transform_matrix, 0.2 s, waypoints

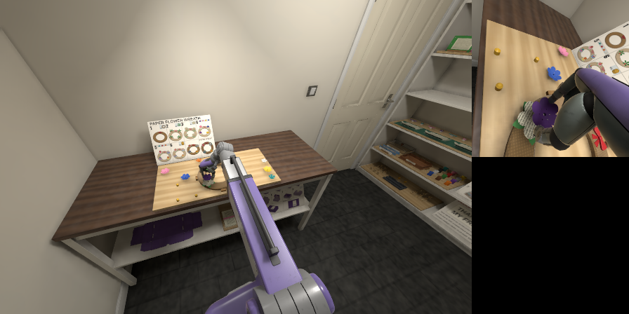R 677 47 95, -4 2 -100, 70 71 -1, 23, tips 15 17 122, 15 74 123, 7 35 84, -8 31 75, -18 31 68. Base. Camera 36 138 735, 72 -30 -62, -38 -92 0
matrix: -0.711 0.702 -0.038 0.677 0.702 0.712 0.019 0.047 0.040 -0.013 -0.999 0.095; gripper: 0.023; thumb: 0.015 0.017 0.122; index: 0.015 0.074 0.123; middle: 0.007 0.035 0.084; ring: -0.008 0.031 0.075; little: -0.018 0.031 0.068
base: 0.000 0.000 0.000

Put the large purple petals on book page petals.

matrix: -0.711 0.702 -0.037 0.678 0.702 0.712 0.018 0.046 0.039 -0.013 -0.999 0.086; gripper: 0.019; thumb: 0.015 0.019 0.122; index: 0.015 0.071 0.123; ring: -0.008 0.031 0.074; little: -0.017 0.032 0.069
